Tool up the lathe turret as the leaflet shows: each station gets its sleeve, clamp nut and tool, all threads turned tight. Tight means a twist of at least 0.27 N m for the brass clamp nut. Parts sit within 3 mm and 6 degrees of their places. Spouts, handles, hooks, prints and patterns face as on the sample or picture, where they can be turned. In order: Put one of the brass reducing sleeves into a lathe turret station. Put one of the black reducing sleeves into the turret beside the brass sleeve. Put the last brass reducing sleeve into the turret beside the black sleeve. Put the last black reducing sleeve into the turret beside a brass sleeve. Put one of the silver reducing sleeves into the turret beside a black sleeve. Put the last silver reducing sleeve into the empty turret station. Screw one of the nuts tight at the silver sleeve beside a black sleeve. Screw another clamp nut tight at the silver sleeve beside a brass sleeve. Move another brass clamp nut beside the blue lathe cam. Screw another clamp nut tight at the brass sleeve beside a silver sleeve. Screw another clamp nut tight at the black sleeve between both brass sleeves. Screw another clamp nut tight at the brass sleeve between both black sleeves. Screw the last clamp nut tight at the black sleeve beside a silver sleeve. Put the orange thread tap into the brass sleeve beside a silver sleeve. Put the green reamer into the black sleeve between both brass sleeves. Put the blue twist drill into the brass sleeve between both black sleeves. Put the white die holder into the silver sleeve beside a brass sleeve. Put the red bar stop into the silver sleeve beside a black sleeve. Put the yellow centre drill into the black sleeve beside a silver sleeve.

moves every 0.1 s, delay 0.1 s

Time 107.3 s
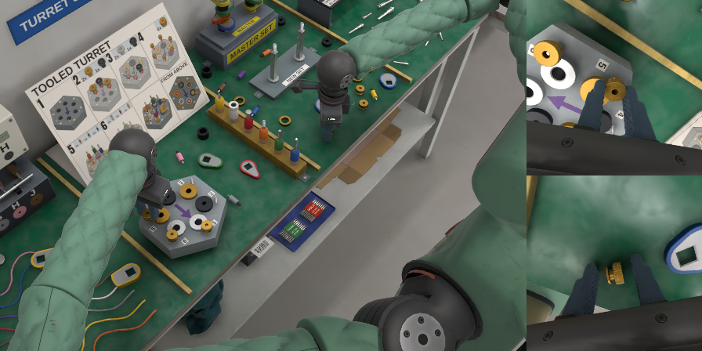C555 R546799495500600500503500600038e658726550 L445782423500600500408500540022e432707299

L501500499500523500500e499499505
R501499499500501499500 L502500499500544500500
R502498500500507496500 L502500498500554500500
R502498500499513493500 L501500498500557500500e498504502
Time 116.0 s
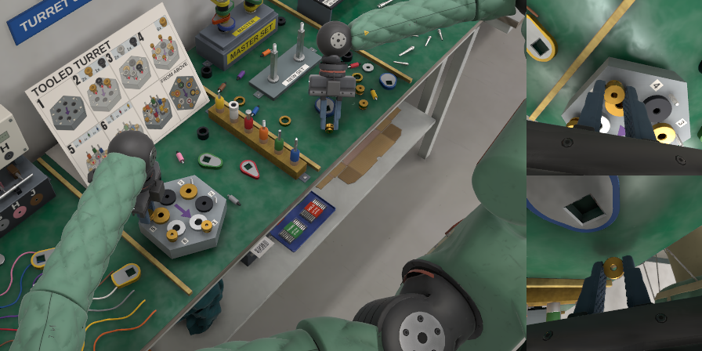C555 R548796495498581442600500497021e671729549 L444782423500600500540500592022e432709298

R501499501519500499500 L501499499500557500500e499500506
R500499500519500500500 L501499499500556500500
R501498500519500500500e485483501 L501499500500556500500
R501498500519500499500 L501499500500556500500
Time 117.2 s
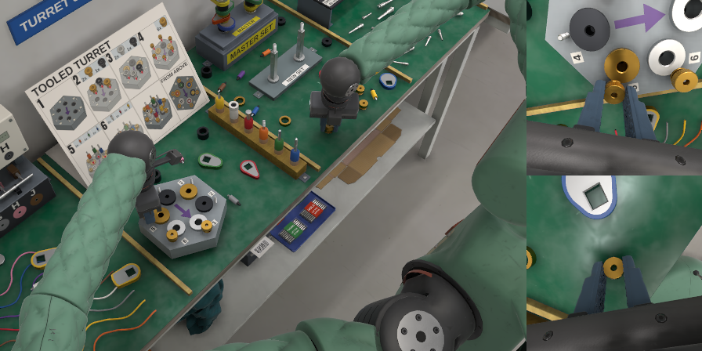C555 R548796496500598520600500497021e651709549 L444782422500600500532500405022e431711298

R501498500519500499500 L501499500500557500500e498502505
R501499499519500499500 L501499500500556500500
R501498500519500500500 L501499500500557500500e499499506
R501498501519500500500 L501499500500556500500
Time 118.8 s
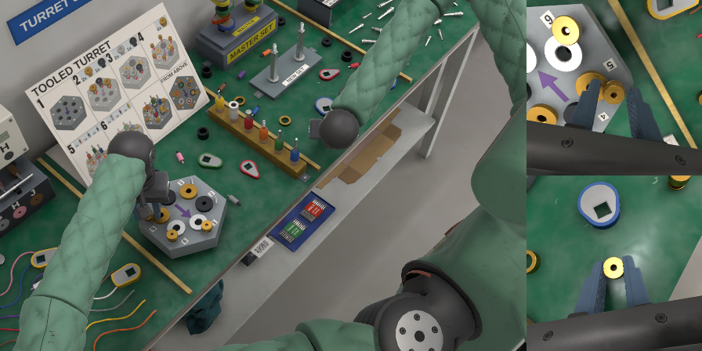C555 R548798497502577563600500497025e625703545 L444783422500600500400500496032e431713298

hold
hold
L501498500500487501500
L501498500500465501500e499498505
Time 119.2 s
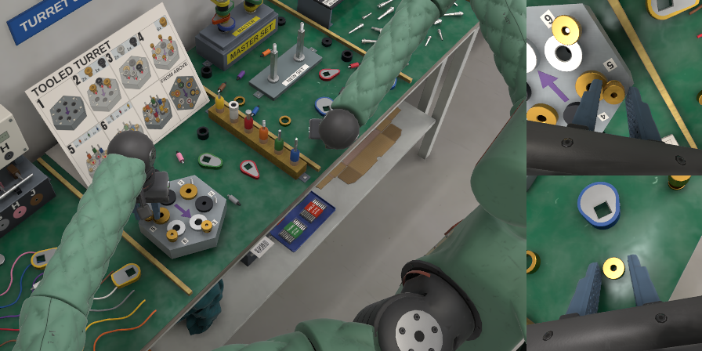C555 R548798497502578563600500497032e625703545 L444783422500600500400500496029e431713298

R501499499496500500500 L501498500501450500500
R501499499490500500500 L501498500501445500500e499499504
R501499500486500501500 L502498500500445500500
R501499500485500501500 L502499500500444500500e499497506
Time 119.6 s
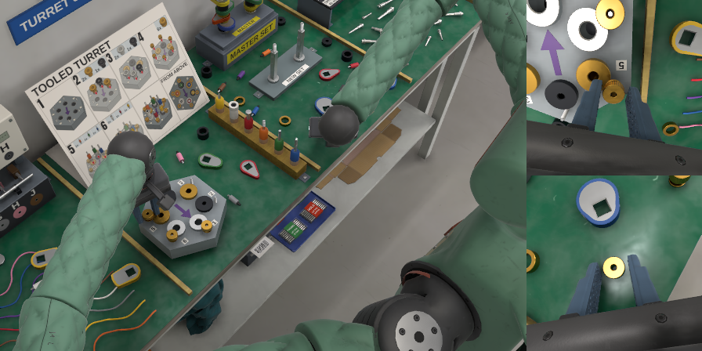C555 R548798496502583556600500497032e632704547 L444783422500600500429500429029e431712298

R501500499485496500500 L501499500500444500500
R501499499485489500500 L500498500500444500500
R501498499485484499500 L501498499500444500500e499497505
R501499499485482498500 L502498499500445500500
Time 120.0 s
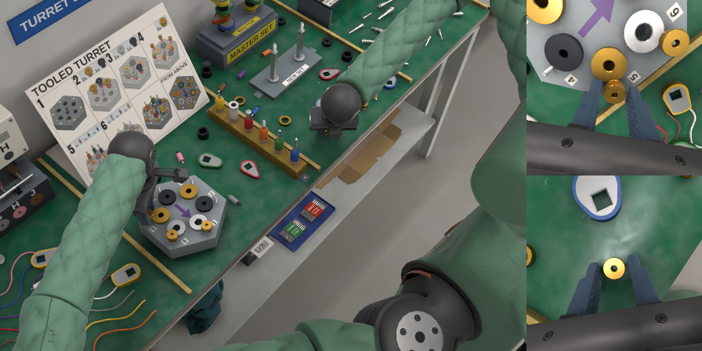C555 R548798496498592538600500505032e643707548 L444783423500600500495500400029e431712298

R501499500485482498500 L501498500500443500500
R501499500485482497500 L501500500500444500500e498500505
R501499499485482495500 L501498500500445500500
R501499499486482494500 L501498500500444500500e499496506
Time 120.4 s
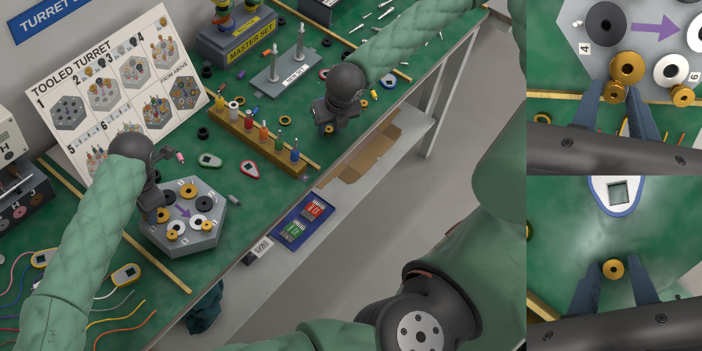C555 R548798496495599516595500531032e655709549 L444783422500600500570500429029e431711297

R501500499489482495500 L501499499500443500500
R501499500495482498500e499502500 L501498500500443500500e499496506
R501498500499483500500 L501498500500445500500
R501498500500482500500 L501497500500444500500
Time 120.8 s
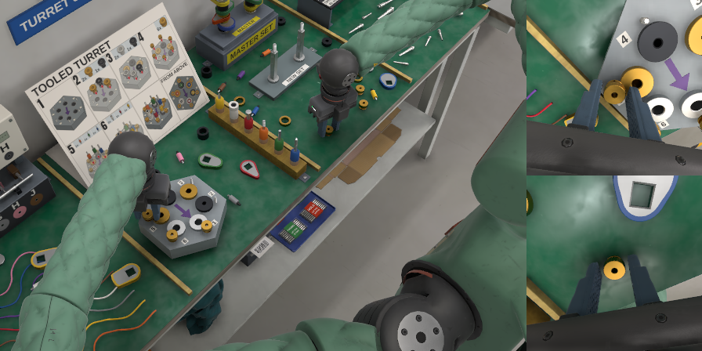C555 R548798496499600500581501558032e658710549 L444783423500600500599500515029e432710298

R502499500500482500500 L501498499500445500500e499497507
R501499500500483500500 L501498500500445500500
R501499500500482500500 L502498500500443500500e499496507
R501500500501482500500 L502499500500444500500
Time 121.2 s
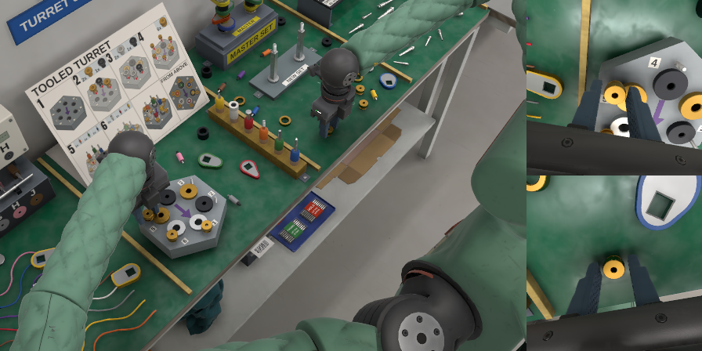C555 R548798496500600499566501575032e658711549 L444782422500600500564500577029e432709298

R501499500501482500500 L501498500500444500500
R501499500500483500500e496500500 L501498500501445500500e499498505
R501499500500483500500 L501499500501445500500
R501499500500482500500 L501498500500444500500e499496506
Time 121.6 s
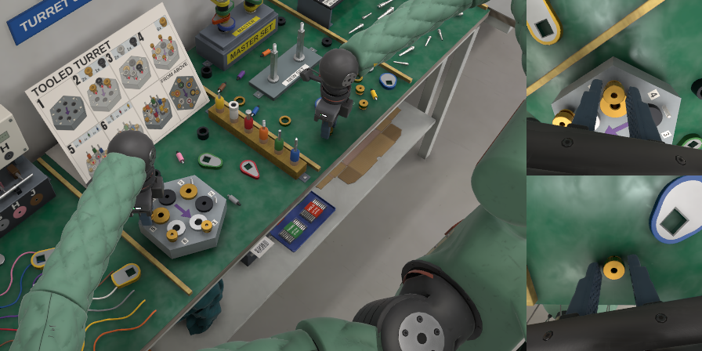C555 R548798496500600500544500590032e657711549 L444783422500600500486500599029e432708298

R501500500500486500500 L501498499500443500500
R501499500 L501498500500444500500e499497506
L502499500500457500500
R501499500500500500500 L501498500500478500500
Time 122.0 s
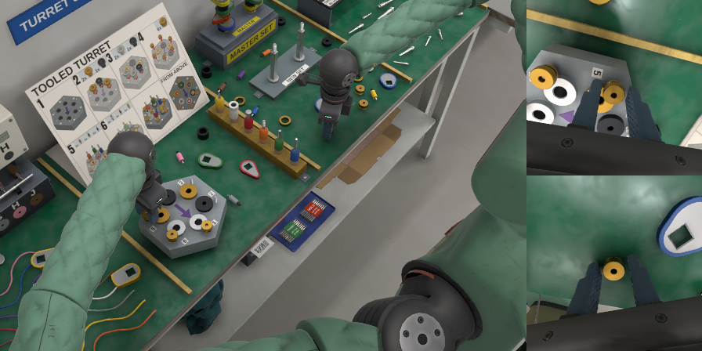C555 R548798496500600500526500597032e657711549 L444783422500600500413500550029e432707298

R501499500
hold
hold
L502498500500500501471
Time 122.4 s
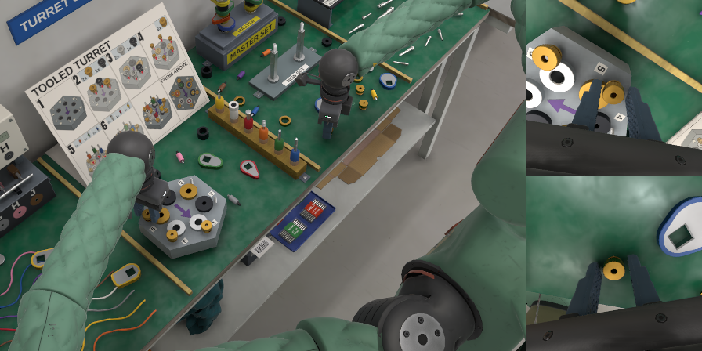C555 R548798496500600500526500597032e657711549 L444783422501600500408500540029e432707298

hold
hold
hold
hold
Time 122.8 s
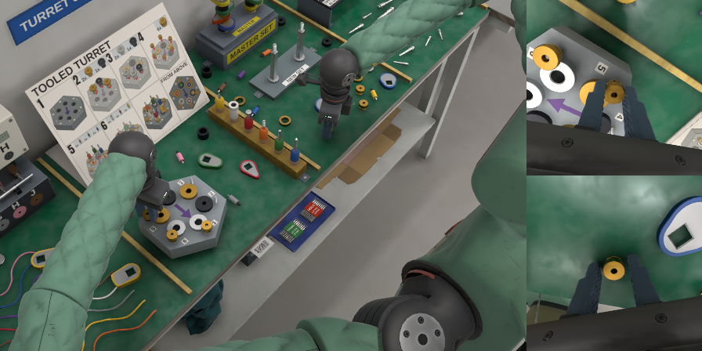C555 R548798496500600500526500597032e657711549 L444783422500600500408500540021e432707298

hold
L501499500500513500500
L501499500500535500500e498502506
L501499500500551500500
L501499500500555500500e498502505
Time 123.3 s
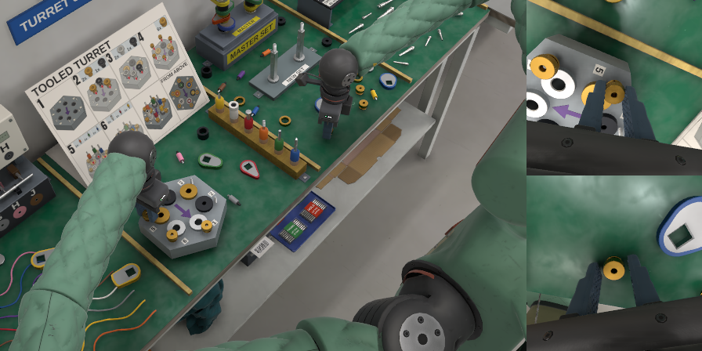C555 R548798496500600500526500597032e657711549 L444783422500600500420500560021e432707298

L501499500500554500500
L501499500500555500500e499499506
L501499500500556500500
L501499500500557500500
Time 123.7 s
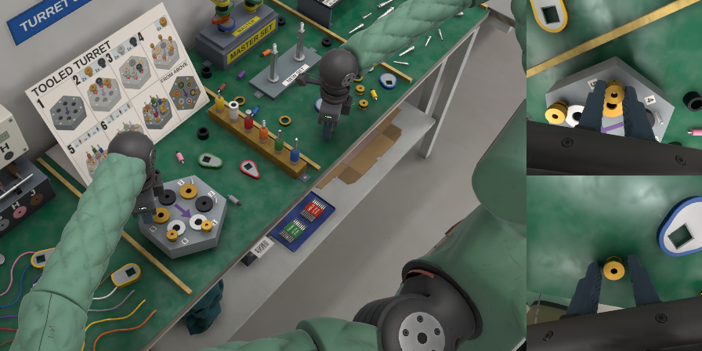C555 R548798496500600500526500597032e657711549 L444783422500600500489500599021e432708298

L501499500500556501500e498501506
L501499500500556501500
L501499500500557500500
L501499500500557500500e498503504
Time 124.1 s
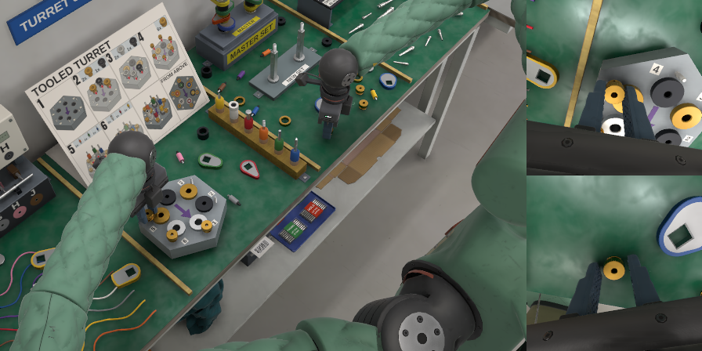C555 R548798496500600500526500597032e657711549 L444783422500600500566500575021e432709298

L501499500500555500500
L501499500500555500500e498502505
L501499500500555500500
L501499500500555501500e498502505
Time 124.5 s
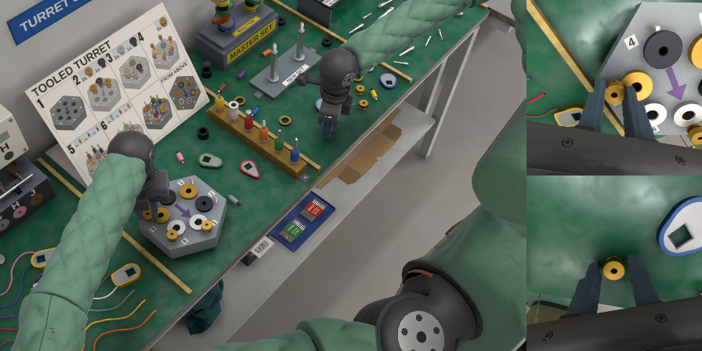C555 R548798496500600500526500597032e657711549 L444783422500600500600500500021e431710298

L501499500500556500500
L501499500500556500500e499499506
L501499500500555500500
L501499500500556500500
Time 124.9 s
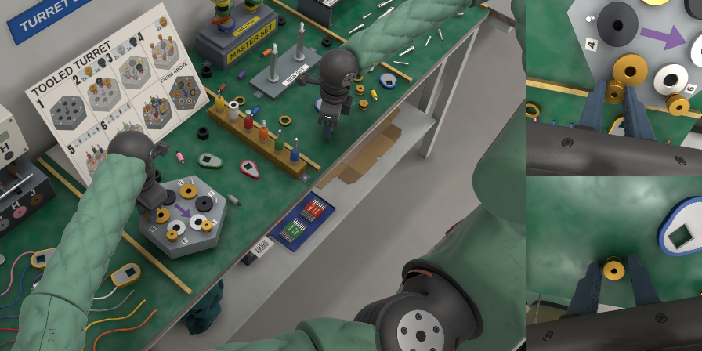C555 R548798496500600500526500597032e657711549 L444783422500600500568500426021e431711298

L501499500500557500500e498501505
L501499500500556500500
L501499500500555500500e498501504
L501499500500555500500
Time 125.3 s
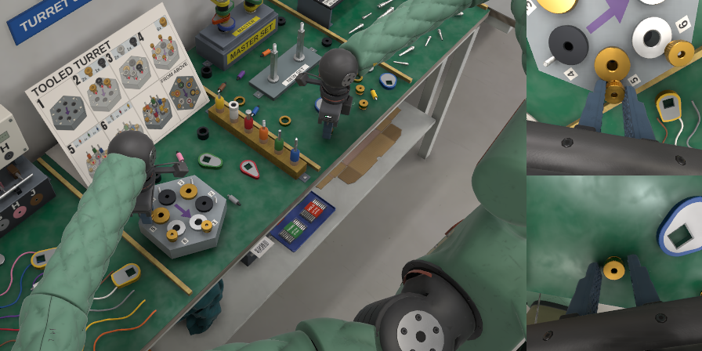C555 R548798496500600500526500597032e657711549 L444783422500600500491500400021e431711298

L501499500500555500500e498503504
L501499500500557500500e499500505
L501499500500556500500
L501499500500555500500e498503504
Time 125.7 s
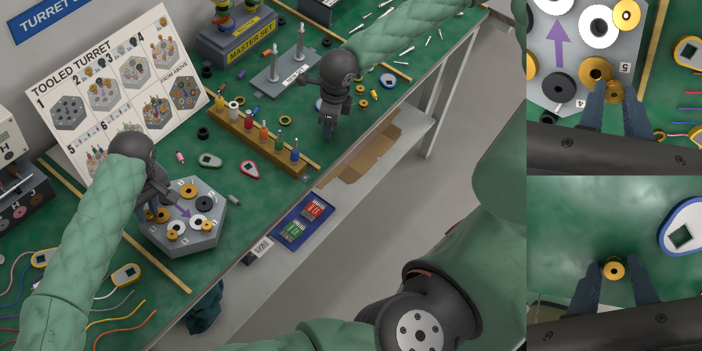C555 R548799496500600500526500597032e657711549 L444783422500600500414500448021e431712298

L501499500500543500500
L501499500500521500500
hold
hold
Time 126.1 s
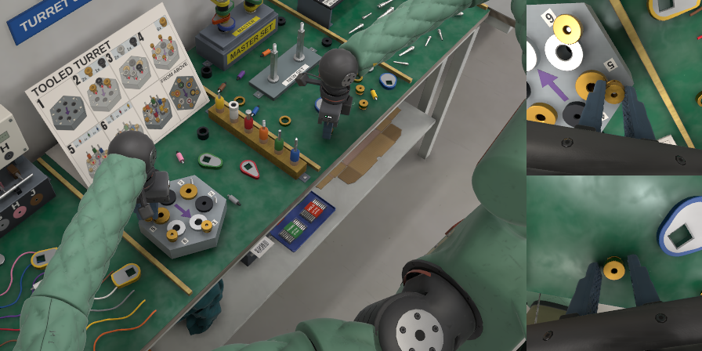C555 R548798496500600500526500597032e657711549 L444783422500600500400500496021e431713298

L501499500500499500510
L501499500500499500508
hold
hold
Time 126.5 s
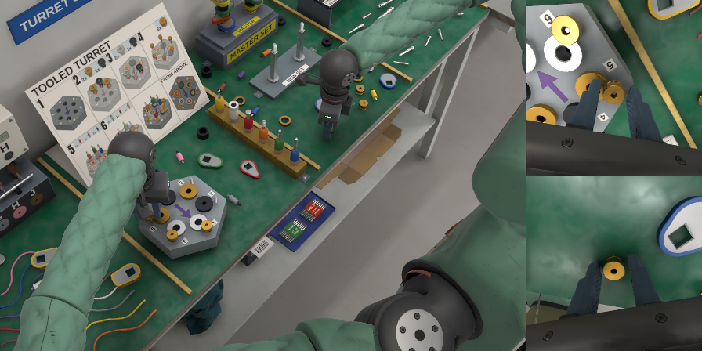C555 R548798496500600500526500597032e657711549 L444783422500600500400500496031e431713298

L501498500500496500500
L501498500500477500500e499497505
L501498499500457500500
L501498500500446501500
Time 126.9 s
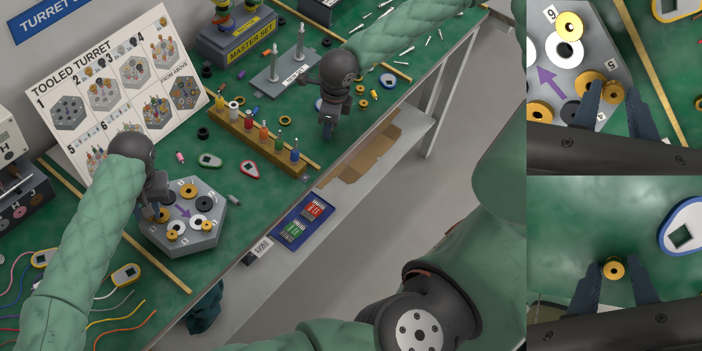C555 R548798496500600500526500597032e657711549 L444783423500600500402500482029e431713298

L502499500500444501500e498499505
L502498500500443500500
L501498500500444500500e499496506
L501499499500444500500
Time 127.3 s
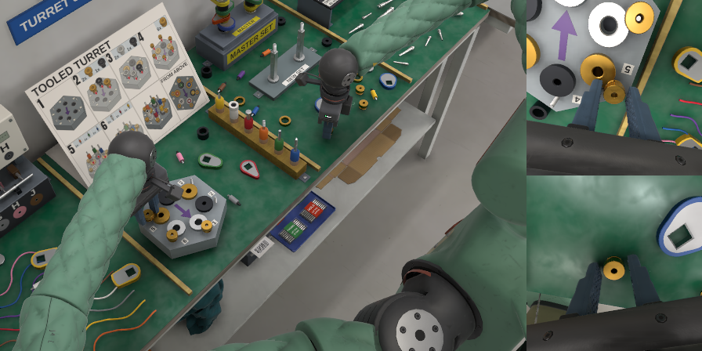C555 R548798496500600500526500597032e657711549 L444783422500600500455500410029e431712298

L501498500500445500500e499498505
L501498500500444500500
L501498500500443501500e499496507
L501498500500444500500
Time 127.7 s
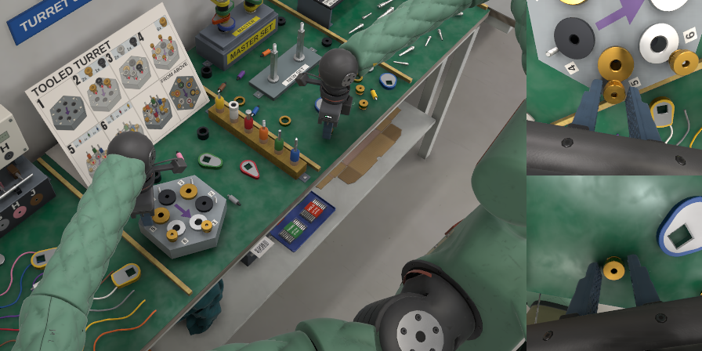C555 R548798496500600500526500597032e657711549 L444783422500600500525500403029e431711298

L501498500500444500500
L501499499500443500500e499497507
L502499499500444500500
L502497500500445500500
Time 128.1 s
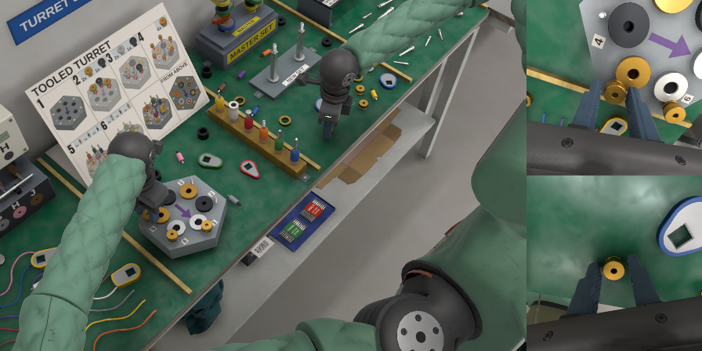C555 R548798496500600500526500597032e657711549 L444783422500600500589500454029e432710298

L501498500500444500500e498500505
L501498500500444500500
L501499500500443500500e499496506
L501499500500444500500
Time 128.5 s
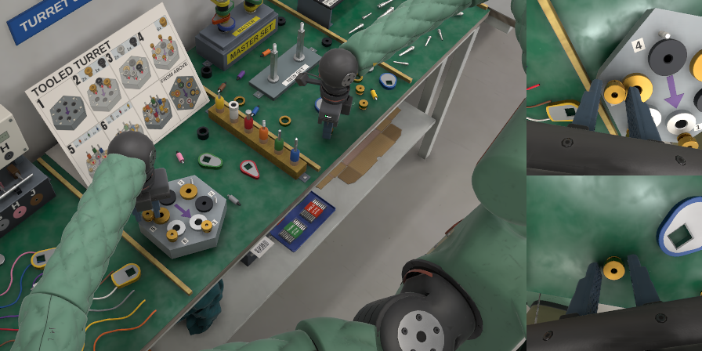C555 R548798496500600500526500597032e657711549 L444783422500600500590500544029e432710298

L501497500500444500500e499497506
L501498499500445500500
L501498500500445500500e499496506
L502499500500445500500
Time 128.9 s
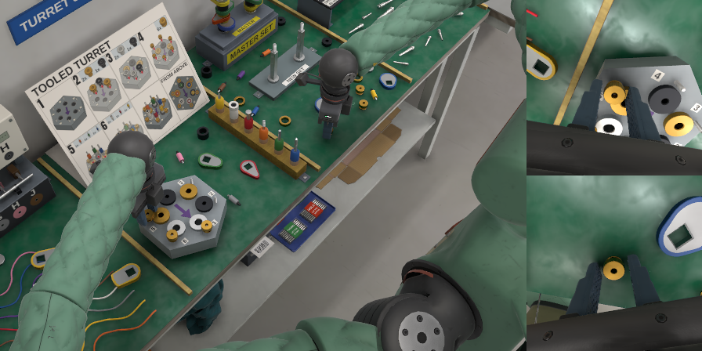C555 R548798496500600500526500597032e657711549 L444783422500600500537500593029e432709298

L502498500500445500500
L501498500500444500500e499497506
L501498500500444500500
L501498500500444501500
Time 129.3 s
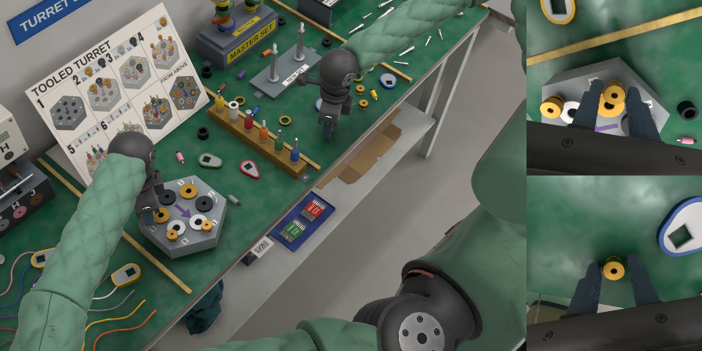C555 R548798496500600500526500597032e657711549 L444783422500600500457500590029e432708298

L501499500500448501500e498499505
L501498500500468500500
L502498500500489500500
hold
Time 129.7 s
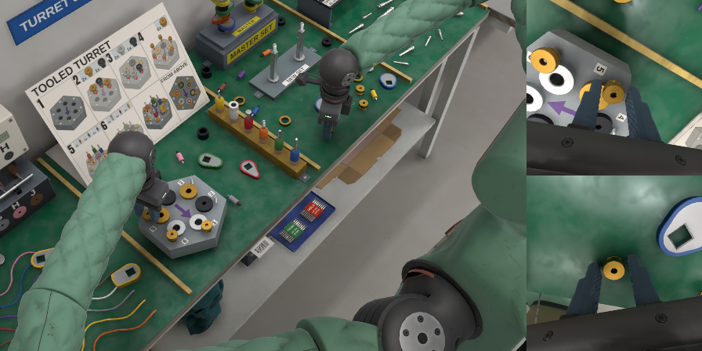C555 R548798496500600500526500597032e657710549 L444783422500600500409500541029e432707298

L501498500
L501498500500500500471
hold
hold
hold
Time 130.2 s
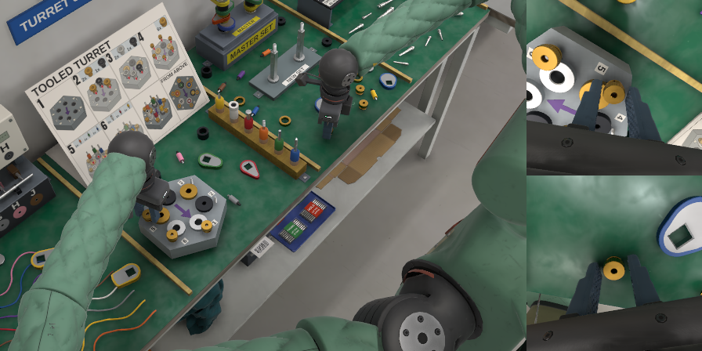C555 R548798496500600500526500597032e657710549 L444783422500600500408500540023e432707298

L501498500500504500500
L501498500500523500500e499499505
L501498500500544500500
L501498500500554500500e498503504
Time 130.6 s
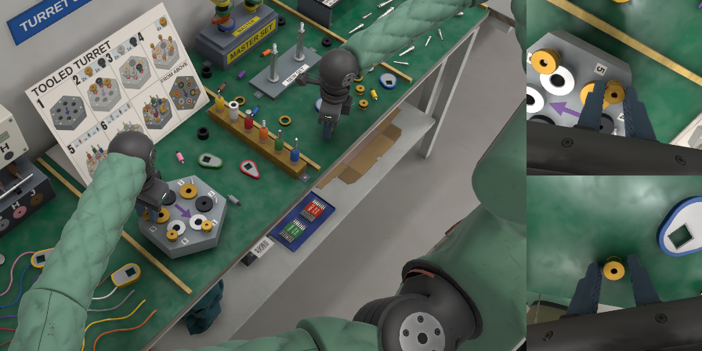C555 R548798496500600500526500597032e657711549 L444783422500600500415500552022e432707298

L501498500500556500500e498501504
L501498500500557500500
L501498500500555500500e498503504
L501498500500555500500
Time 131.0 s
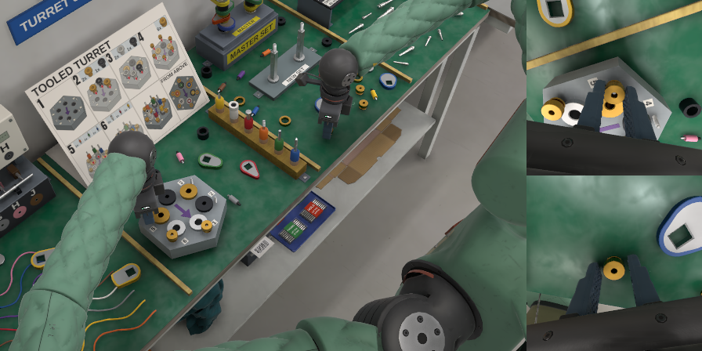C555 R548798496500600500526500597032e657711549 L444783422500600500481500598022e432708298

L501498500500555500500e498502505
L501498500500556500500e499499506
L501498500500557500500
L501498500500555500500e498504503
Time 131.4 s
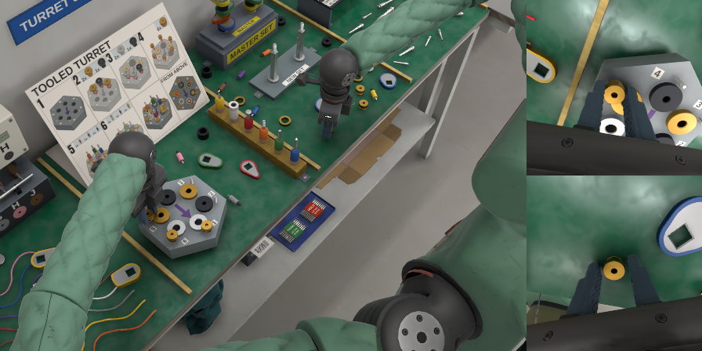C555 R548798496500600500526500597032e657711549 L444783422500600500559500581022e432709298

L501498500500555500500
L501498500500556500500e498501504
L501498500500556500500
L501498500500557500500e499499506
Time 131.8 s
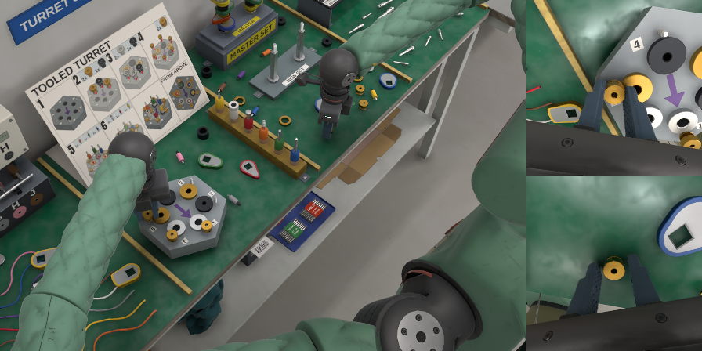C555 R548798496500600500526500597032e657711549 L444783422500600500599500512022e431710298

L501498500500556500500
L501498499500556501500
L501499499500556500500e498502505
L501499500500558500500
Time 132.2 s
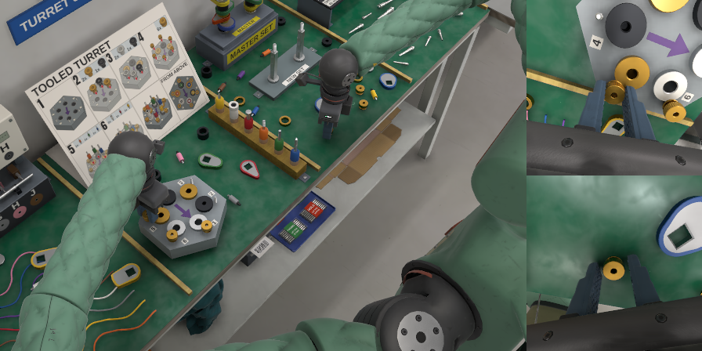C555 R548798496500600500526500597032e657711549 L444783422500600500569500427022e431711297

L502499500500558500500e498502505
L501499500500558501500
L501498500500557501500e498502505
L502498500500557500500
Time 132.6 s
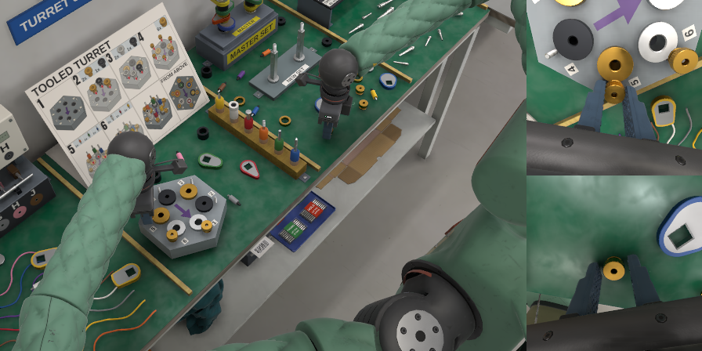C555 R548799496500600500526500597032e657711549 L444783422500600500502500400022e431712298

L502499500500558500500e499499506
L501499499500558500500
L501499500500557500500
L501498500500557500500e498501505
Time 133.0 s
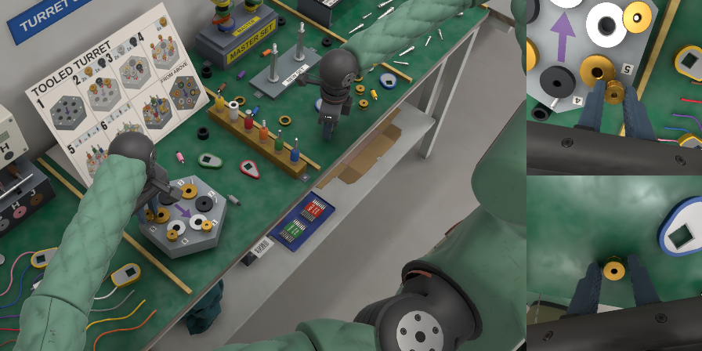C555 R548799496500600500526500597032e657711549 L444783422500600500428500431022e431712298

L501499500500554500500
L501498500500534500500
hold
hold
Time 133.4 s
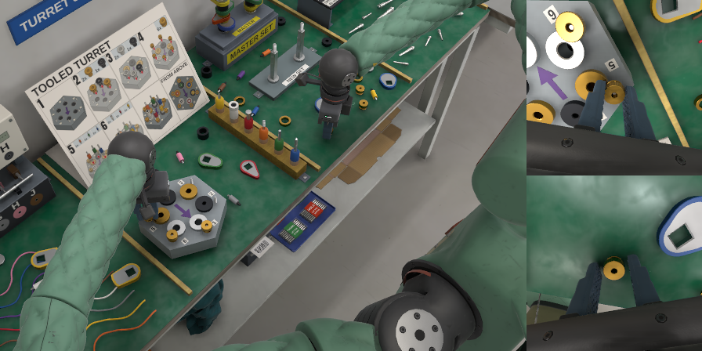C555 R548798496500600500526500597032e657711549 L444783422500600500400500492021e431713298

L501498500500503501500
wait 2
R502499500500500501468 L501498500500503500510
L501498500500503500508
R501499500500500500500
